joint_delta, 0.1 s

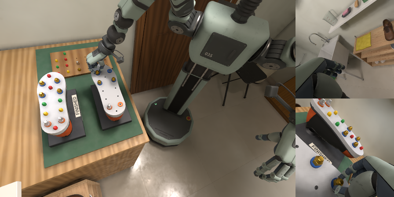R joints 148 8 -43 129 -8 14 14, 379 -478 188, 0 1 -100, 65 -76 -1, 3, tips 13 28 104, 16 51 105, 5 36 61, -8 34 54. L joints 150 21 49 97 56 -18 -17, 545 134 380, 0 0 -100, -100 0 0, 81, tips 13 10 103, 18 -89 104, 3 -89 105, -11 -90 102. Torso joints 811. Base. Camera 750 -158 737, -53 -8 -84, -38 91 15

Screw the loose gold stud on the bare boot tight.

R458432549487602434752497t504529486i503472485m500500497r500500499 B500500500
